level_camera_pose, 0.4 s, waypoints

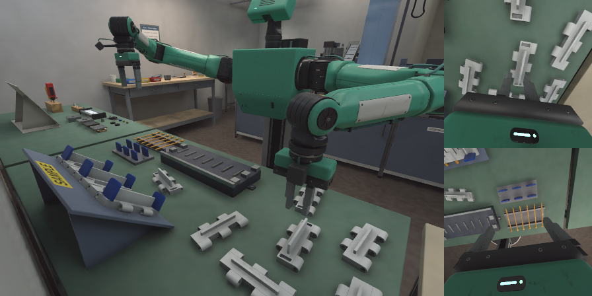R -373 103 942, 0 100 0, -75 0 66, 110. L 167 305 409, 0 100 1, 78 0 -63, 26. Base. Camera 409, 0 38 93, 100 0 0
R407526486500600500425500566110 L542576352500600501578500437026 B500500500

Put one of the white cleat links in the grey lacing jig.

R407525486500600500425500566110 L544591350500600500578500438026
